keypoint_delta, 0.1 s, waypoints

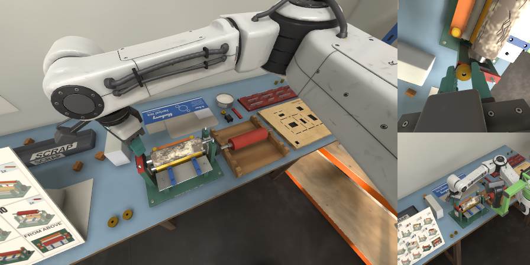R -180 319 211, 0 100 0, 82 0 -57, 26. Base. Head -25 50. Camera 479, 0 76 64, 100 0 0

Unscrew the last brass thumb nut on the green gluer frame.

R500499499518501474482501529 B500500500 E502500
